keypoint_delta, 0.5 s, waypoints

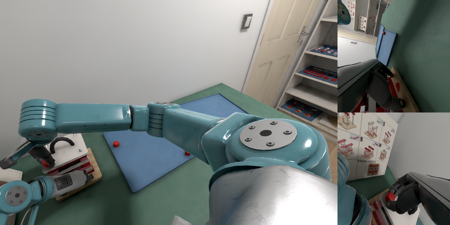R -369 414 305, 0 100 -1, -86 1 51, 18, tips 14 30 124, 24 64 125, 6 63 125. L -313 535 297, -28 86 43, -82 2 -58, 45, tips 11 -6 124, 13 -88 125, 6 -43 73. Base. Head -59 37. Camera 559, 0 60 80, 100 0 0

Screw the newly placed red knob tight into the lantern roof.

R498501499505499503494499500t500499500i500502500m500501500 L499509499496502494503503500t505500501i502501500m500500499 B500500500 E501500
